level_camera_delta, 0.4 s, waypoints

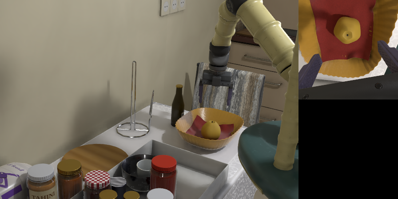R 285 623 1522, 0 100 -1, 98 0 -18, 100. Camera 798, 1 38 92, 100 -4 0

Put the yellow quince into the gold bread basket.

R500495500500500500500
